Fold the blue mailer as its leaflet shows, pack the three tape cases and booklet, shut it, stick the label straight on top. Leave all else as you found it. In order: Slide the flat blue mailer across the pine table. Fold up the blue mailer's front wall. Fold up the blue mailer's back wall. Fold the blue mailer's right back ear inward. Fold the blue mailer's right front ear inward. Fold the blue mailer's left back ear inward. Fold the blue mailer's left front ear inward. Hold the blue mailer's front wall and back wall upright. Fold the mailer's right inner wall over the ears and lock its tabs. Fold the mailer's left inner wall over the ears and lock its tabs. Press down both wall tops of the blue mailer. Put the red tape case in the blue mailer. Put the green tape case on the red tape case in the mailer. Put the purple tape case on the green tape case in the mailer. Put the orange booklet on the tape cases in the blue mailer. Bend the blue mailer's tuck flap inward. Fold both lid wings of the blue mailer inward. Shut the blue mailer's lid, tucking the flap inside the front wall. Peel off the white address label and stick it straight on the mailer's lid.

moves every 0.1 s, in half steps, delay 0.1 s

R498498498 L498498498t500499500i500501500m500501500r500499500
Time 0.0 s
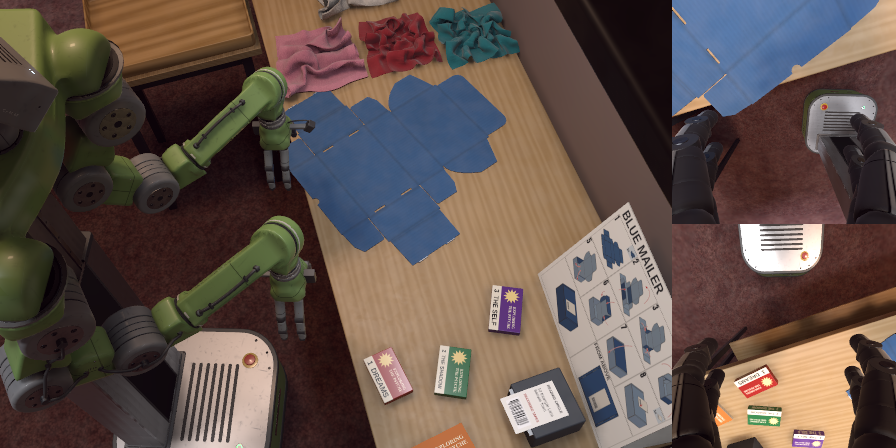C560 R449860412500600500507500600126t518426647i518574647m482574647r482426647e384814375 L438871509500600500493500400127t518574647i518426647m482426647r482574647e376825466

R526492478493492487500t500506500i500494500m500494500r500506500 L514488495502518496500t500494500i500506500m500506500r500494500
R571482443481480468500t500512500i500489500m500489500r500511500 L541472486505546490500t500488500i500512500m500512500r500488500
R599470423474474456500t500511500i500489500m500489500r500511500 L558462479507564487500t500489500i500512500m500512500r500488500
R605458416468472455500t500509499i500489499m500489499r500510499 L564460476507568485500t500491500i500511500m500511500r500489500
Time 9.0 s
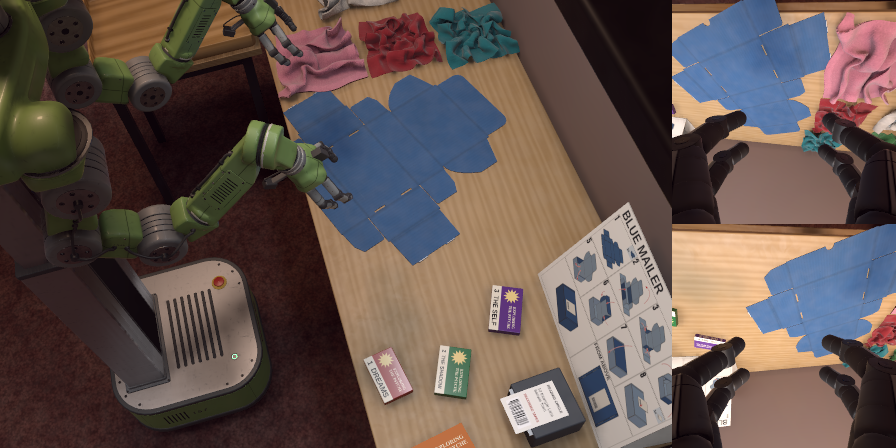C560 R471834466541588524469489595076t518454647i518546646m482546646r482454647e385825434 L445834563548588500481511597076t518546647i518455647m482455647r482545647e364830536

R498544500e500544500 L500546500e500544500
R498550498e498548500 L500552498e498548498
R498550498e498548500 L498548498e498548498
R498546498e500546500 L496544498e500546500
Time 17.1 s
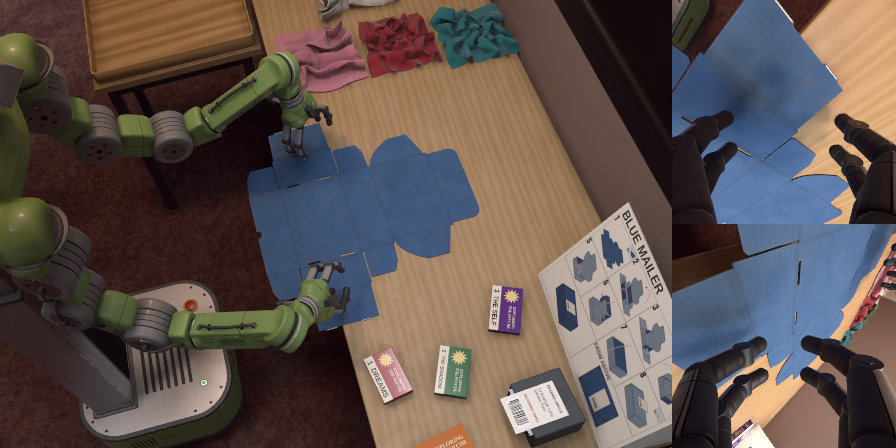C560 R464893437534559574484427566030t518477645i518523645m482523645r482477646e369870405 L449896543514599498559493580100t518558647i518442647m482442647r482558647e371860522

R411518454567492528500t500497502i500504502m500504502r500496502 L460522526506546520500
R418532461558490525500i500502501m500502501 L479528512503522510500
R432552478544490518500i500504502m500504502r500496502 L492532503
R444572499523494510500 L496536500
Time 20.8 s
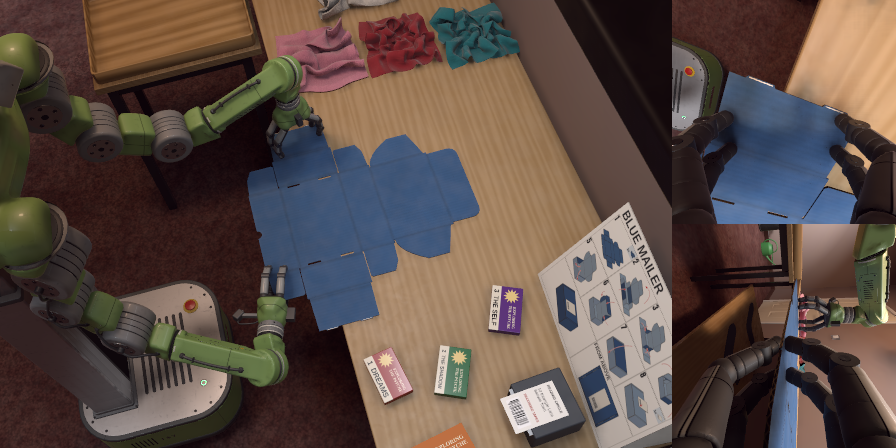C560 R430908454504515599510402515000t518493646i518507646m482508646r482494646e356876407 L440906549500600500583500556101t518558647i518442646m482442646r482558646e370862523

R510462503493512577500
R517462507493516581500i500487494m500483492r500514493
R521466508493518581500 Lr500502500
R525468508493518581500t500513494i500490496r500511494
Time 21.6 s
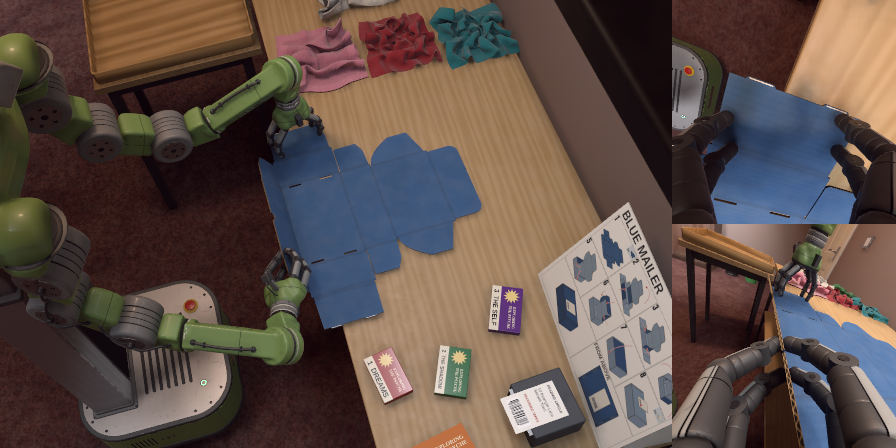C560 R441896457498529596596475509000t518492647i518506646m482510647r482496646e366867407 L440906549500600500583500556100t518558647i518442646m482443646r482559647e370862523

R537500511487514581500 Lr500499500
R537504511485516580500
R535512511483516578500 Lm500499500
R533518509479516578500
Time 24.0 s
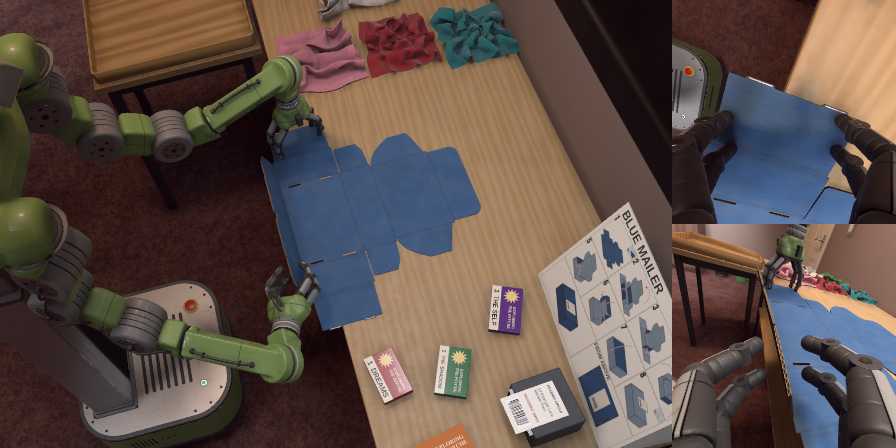C560 R443896441508528596594466502036t518473646i518526647m482526647r482474646e365866404 L440906549500600500583500556100t518558647i518442647m482442647r482559647e370862523

R528490429500516502500 L490506497506500477500
R536478451502524526500 L488504497508500473500r500496500
R542466478507532552500 L490506497507500471500
R546460498512536561500 L490506499507500471500r500497500
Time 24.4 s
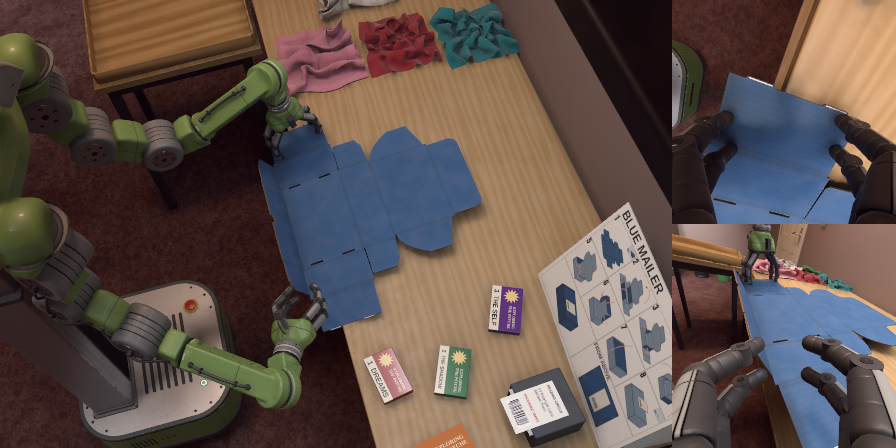C560 R451892430519529594598485485036t518474646i518526647m482526646r482474646e368864400 L440905549518598505582482555101t518558647i518442647m482442647r482557647e360870520

R549456506514538563500e508488501 L490506499507500471500
R549456508516538561500 L490508499507500471500
R549454510518538561500 L490508499507500471500
R549454510520538560500 L492508499507500471500r500499500
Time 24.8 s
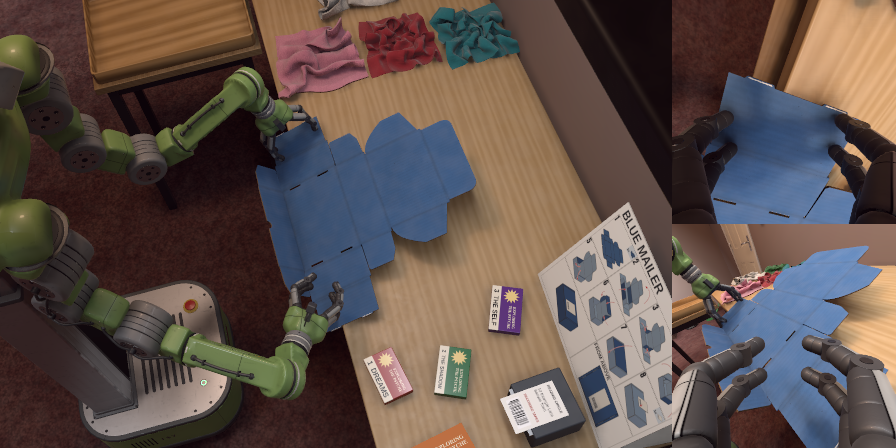C560 R463882431531530590586532460036t518474646i518526647m482526646r482474646e371860401 L438905548539592509576463553101t518558647i518442647m482442647r482557646e348877516

R549456510521538558500 L492508499507500471500
R549464512523538558500 L492508499507500471500
R549476514525536556500 L494508499507498471500
R550494516517526537500 L496508500504498480500r500500501
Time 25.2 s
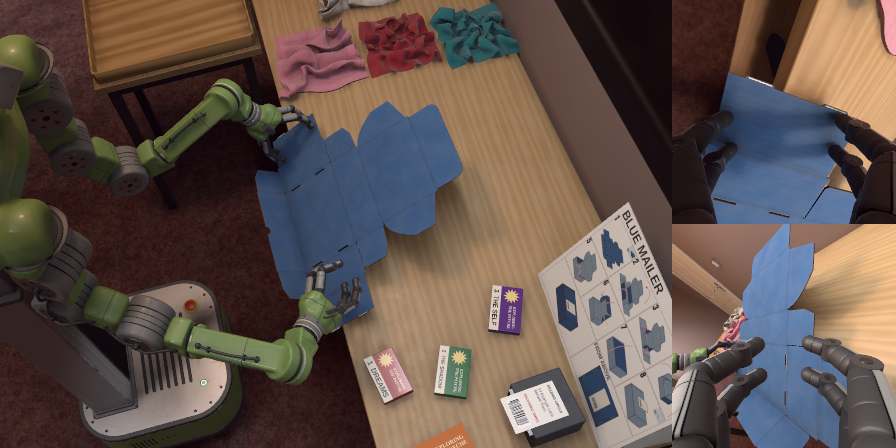C560 R472875433541531586554568450036t518474646i518526647m482526646r482474646e373857401 L437905548555583513568447551101t518558647i518442647m482442647r482557646e339881513

R550510518508514517500 L498508500
R550528522
R550542524
R550548526 Lr500501500
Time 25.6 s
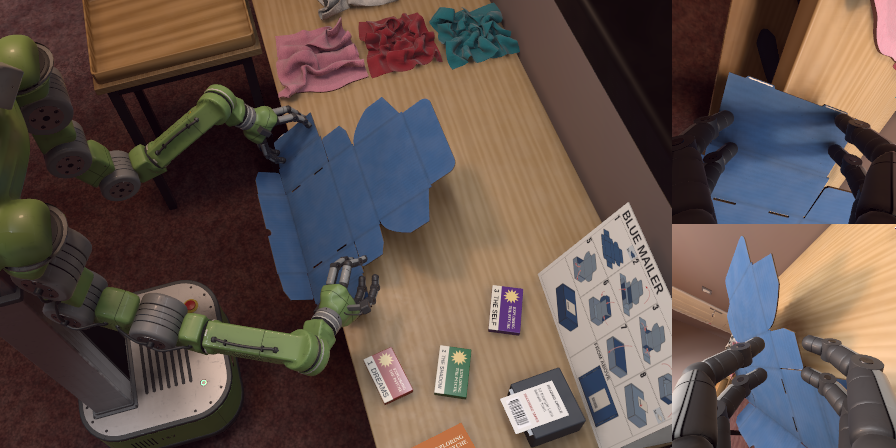C560 R485880437544531584540577451036t518474646i518526647m482526646r482474646e383855401 L437905548559579515564442551101t518558647i518442647m482442647r482557647e334882511

R547548526
R530532517
hold
Lr500502500
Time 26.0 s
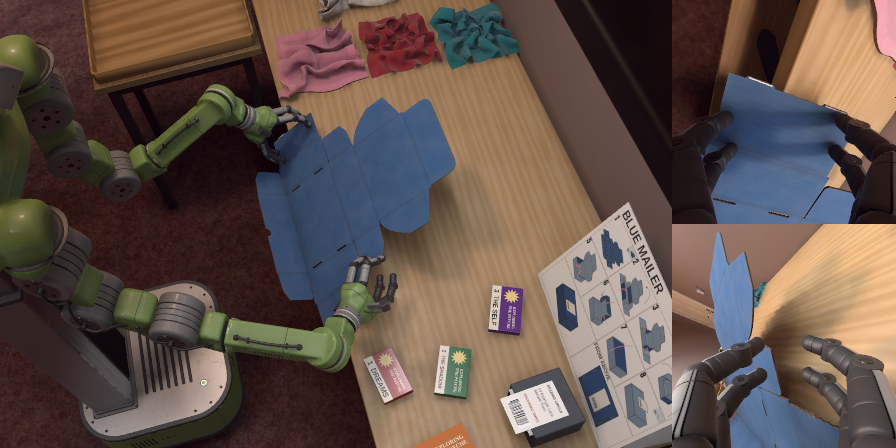C560 R492887441544531584541577451036t518474646i518526647m482526646r482474646e389855402 L437905548559579515564443551101t518558647i518442647m482442647r482557647e334882511

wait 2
Lr500502500
R500502502
Lr500503500
hold
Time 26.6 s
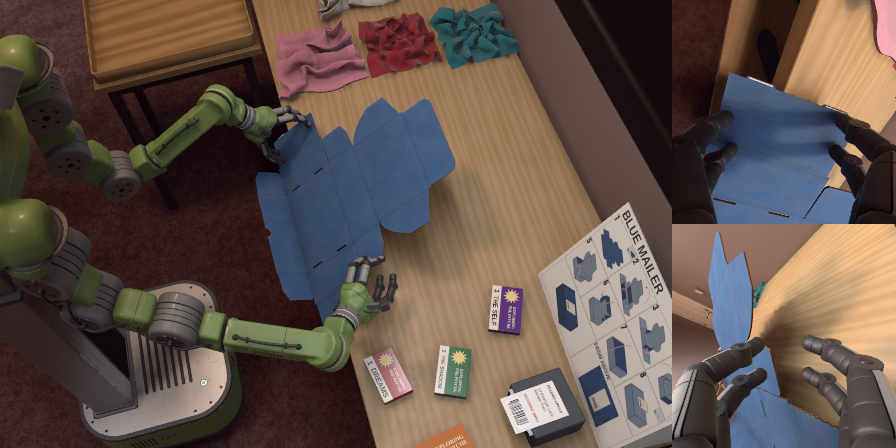C560 R492887441545531584541577450036t518474646i518526647m482526646r482474646e389855402 L437905548559579515564442551100t518558647i518442647m482442647r482557647e334882511

R500500502
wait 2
R497502530500490500500t500504500i500495500m500496500r500504500
R491502559500480500500 Li500499500m500500501
R490502571500476500500t500504500i500495500
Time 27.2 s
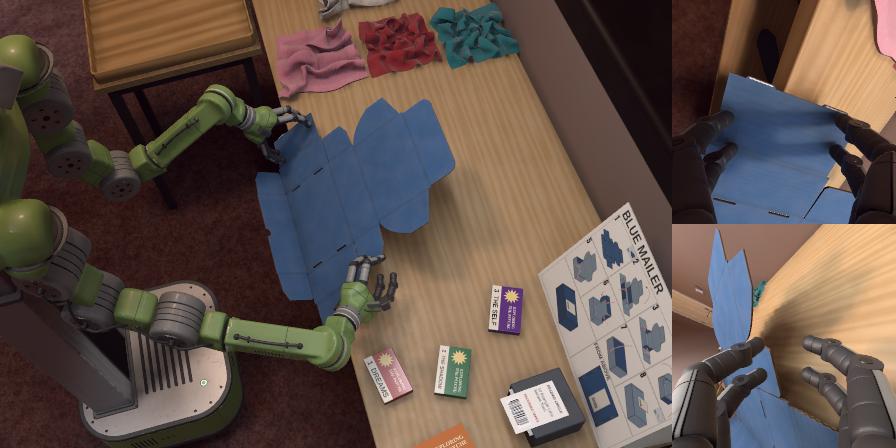C560 R492887443542531585542577451035t518475646i518525647m482525646r482474646e391855402 L437905548559579515564442551100t518558647i518442647m482442647r482558647e334882511

R490502569500476498500t500504500i500495500m500496500r500504500
R490500563500478498500t500504500i500495500m500496500r500504500
R489500557498480498500t500504500i500495500m500496500r500504500 Lm500500499
R487500555498480498500t500504500i500495500m500496500r500504500 Lm500500499
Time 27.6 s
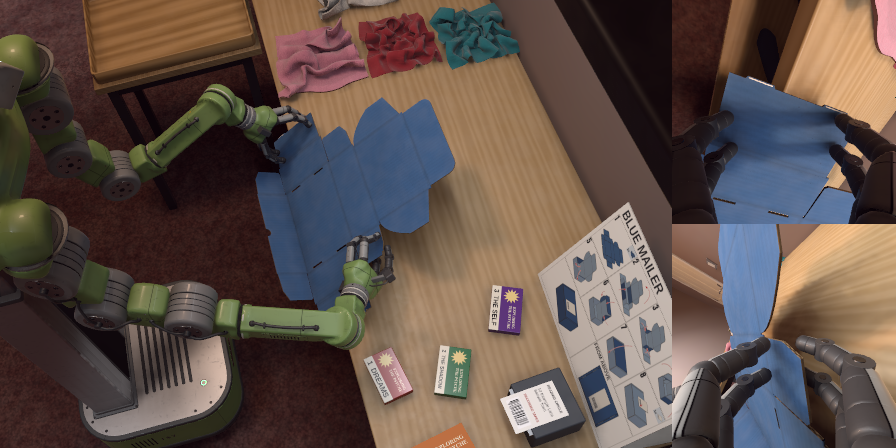C560 R489888460525530592552576461021t518481646i518518647m482519646r482480646e399851407 L437905548560579514564443551101t518558647i518442647m482442647r482558647e334882511

R488500549500482498500t500504500i500495500m500496500r500504500
R493498531500490498500t500504500i500495500m500501500r500504500
Rt500504500i500495500r500504500 Lr500502499
R498498502500500500500t500504500i500495500r500504500
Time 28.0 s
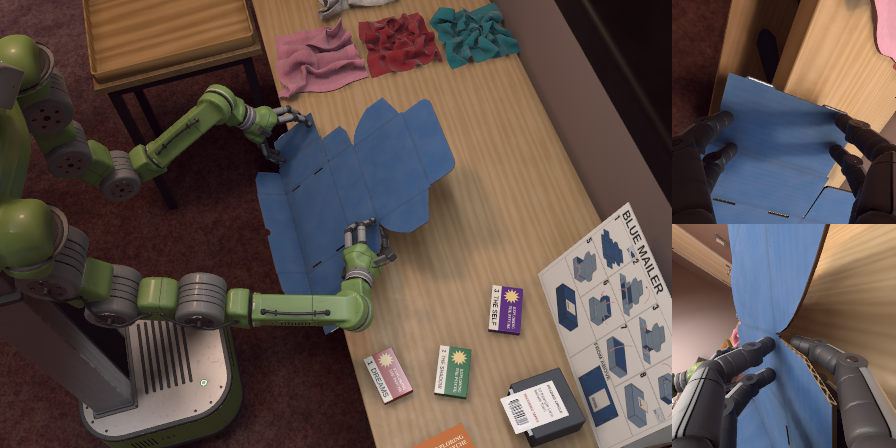C560 R487888468516531594556575466012t518485646i518513647m482516646r482484646e402850409 L437905548559579515564442551101t518558647i518442646m482442646r482558647e334882511

R498500502500500498500t500504500i500495500r500504500 L502508500500500502500
R502508502497496490500t501500500i500495500r500504500 L506508499495500514500r500502500
R506514503496492482500t500499500i500495500r500504500 L508506501492500527500m500500501
R506516503494492478500t500502499i500495498m500497499r500503499 L510506501491498531500
